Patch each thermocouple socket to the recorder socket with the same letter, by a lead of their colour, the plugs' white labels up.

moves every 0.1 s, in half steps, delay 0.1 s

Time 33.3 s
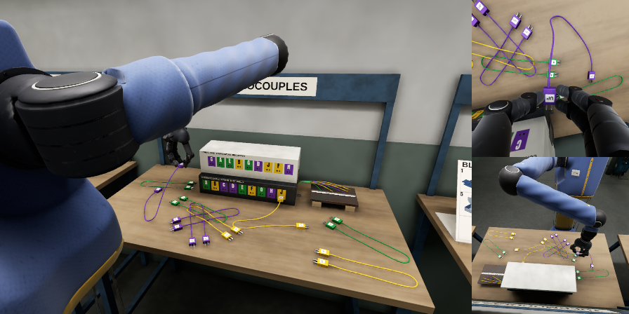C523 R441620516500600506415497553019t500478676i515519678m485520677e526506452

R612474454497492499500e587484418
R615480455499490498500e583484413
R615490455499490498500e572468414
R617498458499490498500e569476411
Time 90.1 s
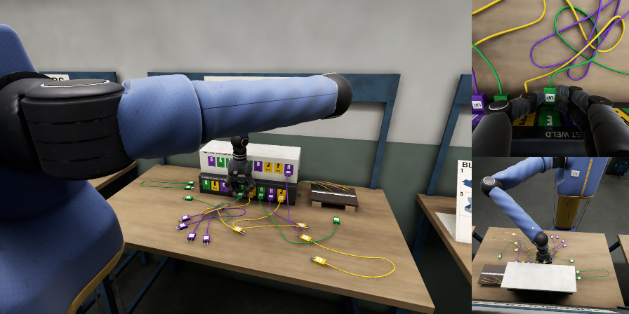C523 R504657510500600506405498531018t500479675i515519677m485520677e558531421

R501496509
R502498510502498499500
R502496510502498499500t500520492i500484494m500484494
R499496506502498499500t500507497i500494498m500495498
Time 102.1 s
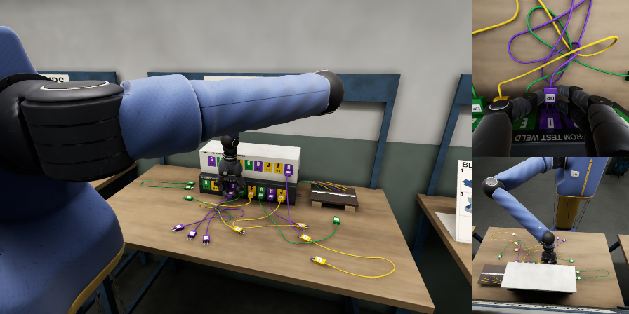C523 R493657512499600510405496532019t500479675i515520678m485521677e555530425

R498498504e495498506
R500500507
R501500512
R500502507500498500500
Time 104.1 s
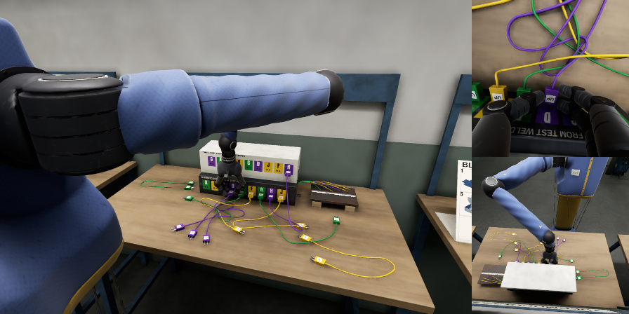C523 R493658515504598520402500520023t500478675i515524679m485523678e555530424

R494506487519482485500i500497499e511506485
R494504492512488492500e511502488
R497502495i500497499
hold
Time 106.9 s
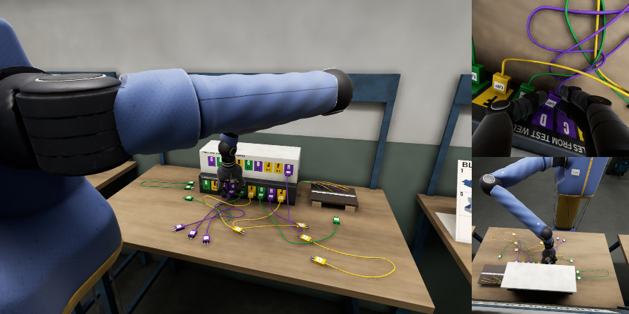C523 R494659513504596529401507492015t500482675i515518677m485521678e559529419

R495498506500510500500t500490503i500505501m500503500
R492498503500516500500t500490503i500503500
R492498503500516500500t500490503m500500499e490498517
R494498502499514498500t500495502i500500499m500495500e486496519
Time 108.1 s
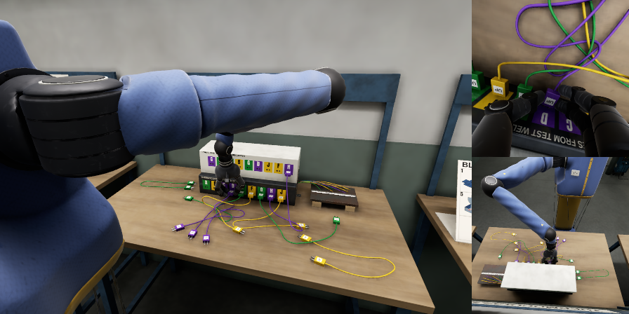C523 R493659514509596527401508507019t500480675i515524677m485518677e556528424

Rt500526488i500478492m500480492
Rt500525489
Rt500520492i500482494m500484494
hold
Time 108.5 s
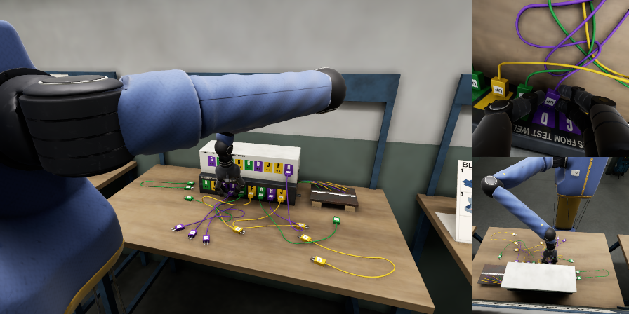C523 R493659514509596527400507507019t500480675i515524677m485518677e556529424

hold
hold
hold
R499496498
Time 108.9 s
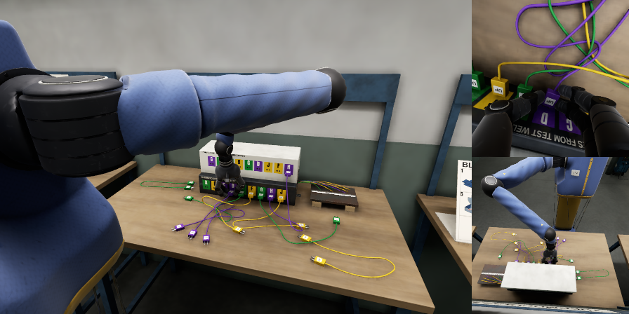C523 R493659514509596527401507507019t500479676i515524678m485518677e556528424

hold
hold
R503496498500492500500
R506496498499482503500
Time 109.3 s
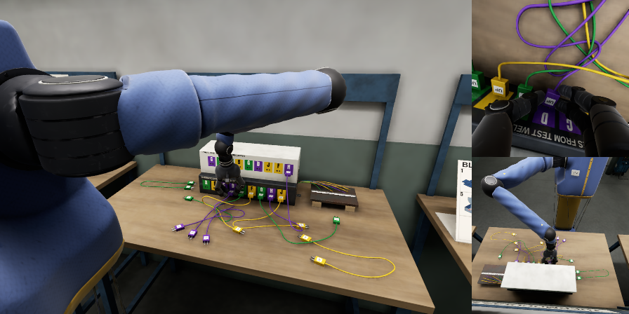C523 R493659514509596527400507507019t500480676i515524678m485518677e556528424

R508496502499484503500t500521491i500480493m500483493
R506498505500492500500t500523490i500478492m500480492
R505498511502494499500t500524488i500476490m500477490
R507498517t500524488i500475490m500476490
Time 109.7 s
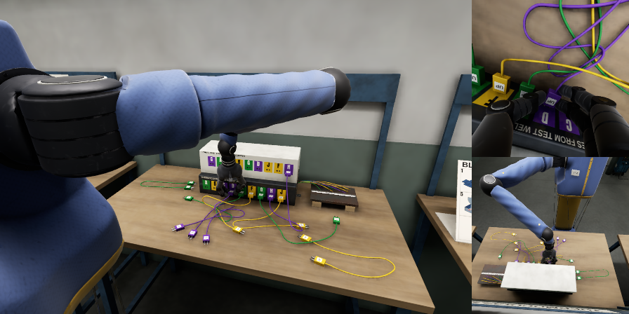C523 R494658514505596527400506498018t500482675i515524678m485520678e558528421

R508498519i500477491
R506498520i500478492m500478491
hold
hold
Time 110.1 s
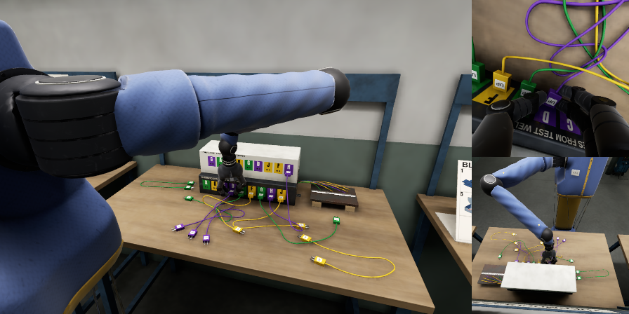C523 R494659515505596527400506496017t500483675i515524677m485520678e557529422

R503498508t500512495i500488497m500488496
R500498500t500499500i500499500m500499500
R498498497502502499500t500498500i500501500m500501500
R496498498502506499500t500498500i500502500m500502500
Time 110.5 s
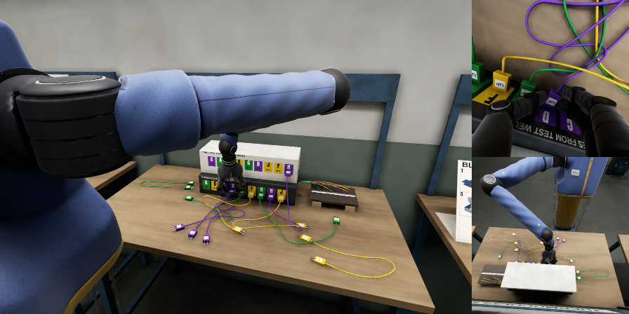C523 R494659515505596527400506496018t500482675i515524678m485521678e558529421

R492498498502510499500
R491498497502512499500
R491498497502514499500
R492498496502512499500
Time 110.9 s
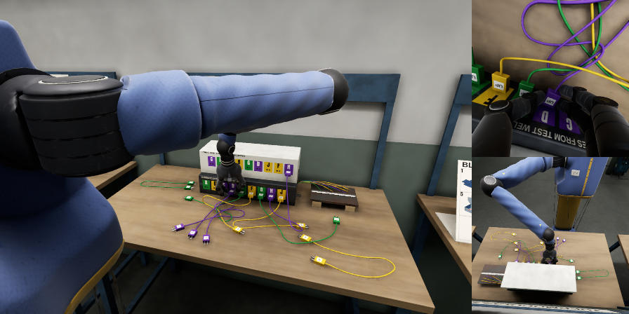C523 R494658515507596528400507501023t500479675i515526677m485523678e557529423

R492498496500508500500
hold
Rt500504498i500498500
Rt500499501i500497501m500496500
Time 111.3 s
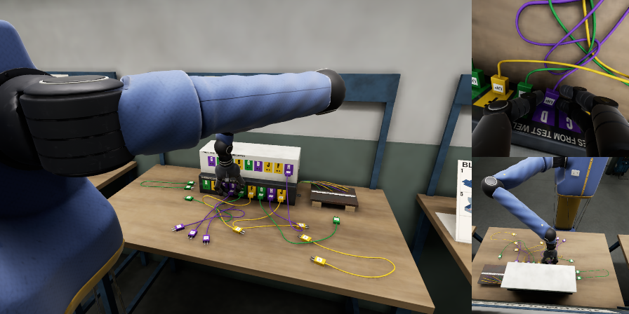C523 R493658515509596527401508507025t500477676i515526678m485523678e556529424

R497498495t500498501i500496501m500495500
Ri500496500
Ri500494500
Rt500506498i500495498m500496498
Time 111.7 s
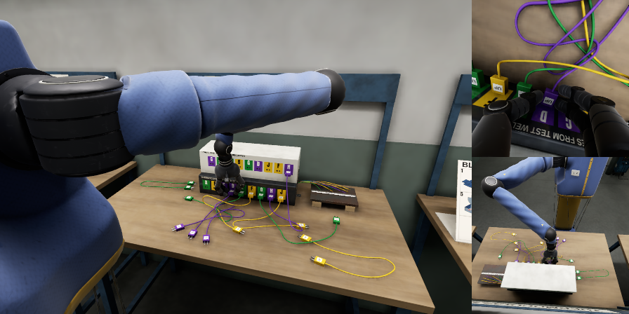C523 R493658515509596528401508507023t500476677i515523678m485519678e556529424

Rt500518493i500487495m500488495
Rt500528487i500479491m500480491
Rt500530486i500478491m500479491
hold
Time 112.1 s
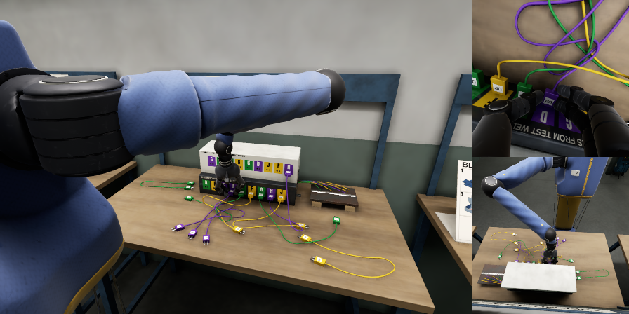C523 R493658515509596527401508507018t500478676i515521678m485516677e556529424

R499498496
hold
R499496496
hold
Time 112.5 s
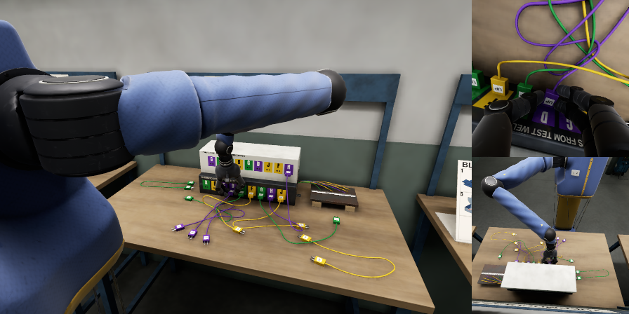C523 R493659515509596527400507507018t500478676i515521677m485517677e556529424

hold
R503496498500492500500t500527487e507496493
R506496498501484502500e516496484
R507496500501486502500
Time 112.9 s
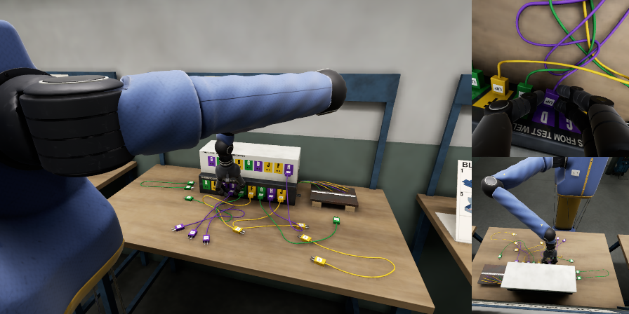C523 R493658515508596527400507504018t500479676i515521677m485517677e556529423

R505498504t500525488i500481492
R505498507502498499500
R504498512502498499500
R506498515t500524489i500480493m500479491
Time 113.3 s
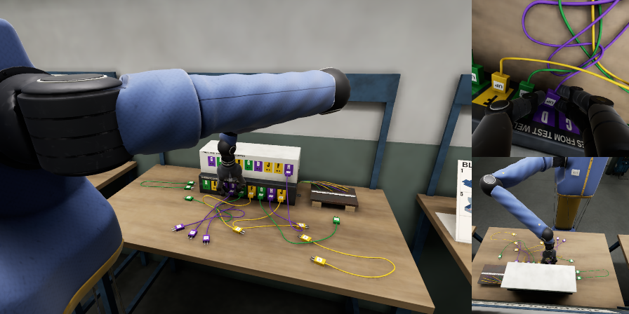C523 R494658515505596528400506498016t500480675i515520677m485518678e558529421

R507496517
hold
hold
R507498507503488501500
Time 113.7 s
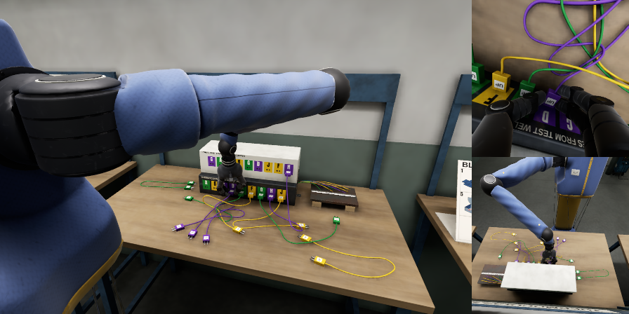C523 R494658515505596528400506497016t500481675i515521677m485519678e557529421

R510498500504478502500
R512498499504480502500t500522490
R509498503501488502500i500480492m500478491
R507498510501492502500t500519491i500480493m500478491
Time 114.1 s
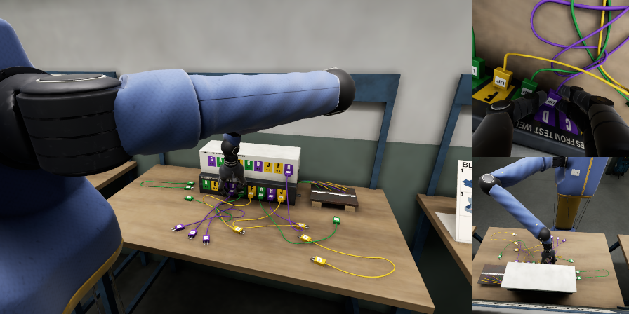C523 R495658515501596529401505487015t500483674i515521677m485520678e560529418

R507498514
R508498519t500518492i500481494m500478492
R510498522t500517492m500478492
Ri500481493m500478492
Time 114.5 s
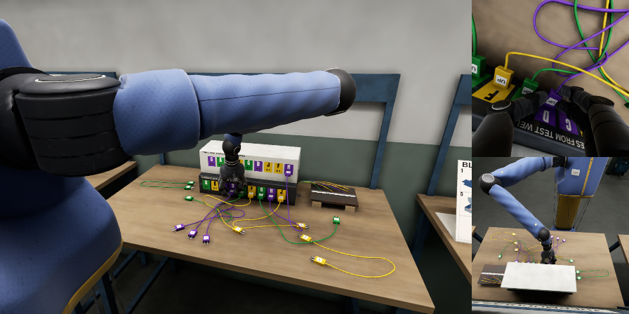C523 R495658515500596528401504486015t500484674i515522678m485521679e560529418

Rt500515493i500481493m500478492
Rt500514494i500482494m500479493
hold
R508498519t500513494i500482494
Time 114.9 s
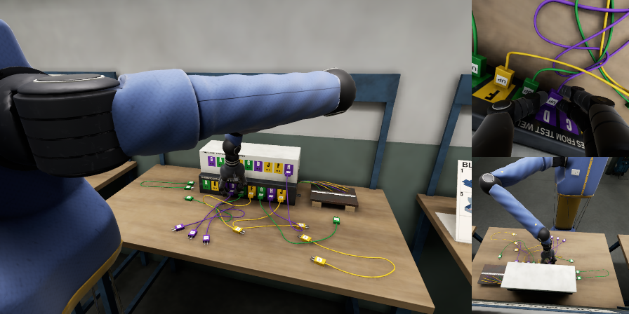C523 R495658515500596528401504486015t500485674i515523678m485522679e560529418

R504500509t500508497i500486496m500485495
R502500499t500498500i500495498m500495497
R499500498502502499500t500491502i500501500m500502499e503496498
R496500498502508499500t500490502m500503499
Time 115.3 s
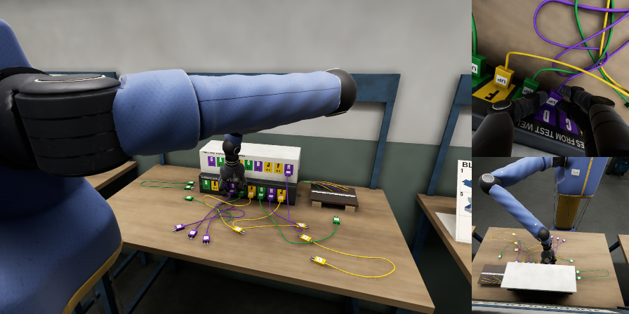C523 R495658515500596529401504485016t500484675i515523678m485522679e560529417

R492498498501516497500t500489502i500501500
R489500498501524497500t500489503
R489500498501526497500t500489503i500501501
R492500498499522498500t500490503i500501501
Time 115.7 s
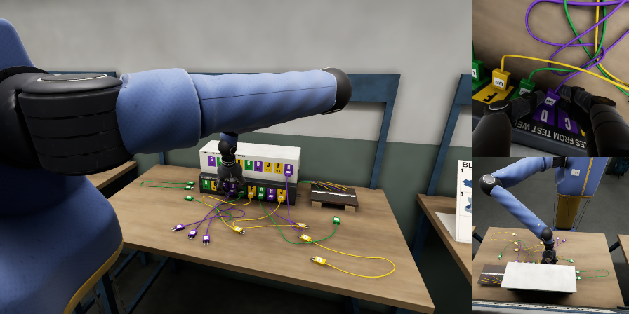C523 R493658515505596529400507496024t500478675i515524678m485524678e558528421

R496500498499514498500t500491502
hold
hold
Rt500497501i500495500m500496500
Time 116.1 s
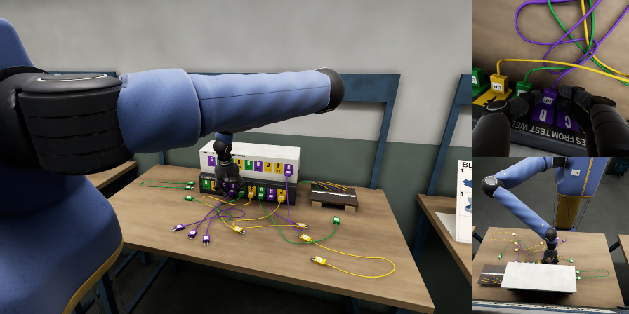C523 R492658515510596528401508506028t500474677i515525679m485525678e555529424

Rt500499500i500494499m500495500
Rt500500501i500494499m500495500
Rt500501500i500498500m500499500
Rt500512496i500490496m500492497
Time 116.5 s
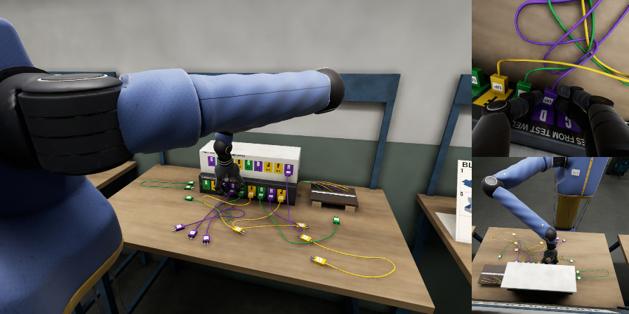C523 R493658515510596528401508506024t500475676i515522679m485520678e555529424

R499502496t500523490i500480492m500484493
R499500496t500531485i500474488m500478490
R499498496t500529486m500481491
Rt500529486i500475489m500480491
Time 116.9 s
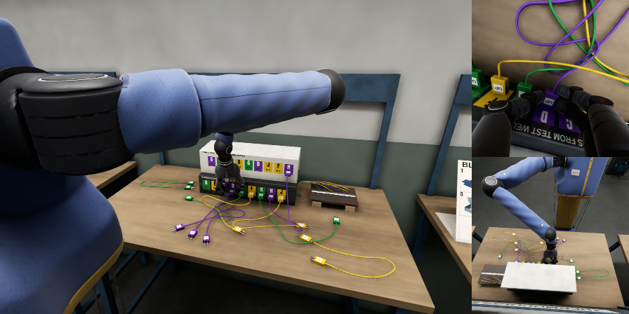C523 R493658515510596528401508507018t500478675i515520677m485517676e556529424

R501496497i500475490
hold
Rm500479491
hold
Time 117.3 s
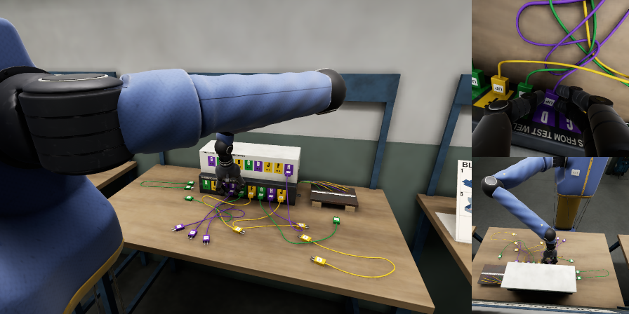C523 R493658515509596528400508506017t500479675i515519677m485517676e556529424

hold
Rt500515494i500488496m500489496
Rt500499500i500501500m500499500
Rt500498500i500502500m500501500
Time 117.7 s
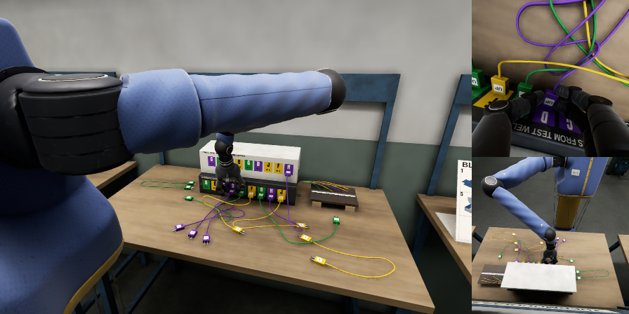C523 R493658515509596528400508506017t500479675i515518677m485517677e556529424

R499498498i500502500m500501500
hold
hold
R499496498
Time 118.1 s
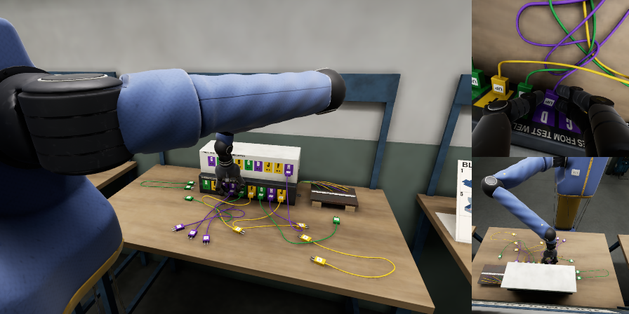C523 R493658515509596528401508506019t500478675i515520677m485519677e556529424

Rt500498500
R499494498t500497501i500498501m500502501
hold
Ri500502501
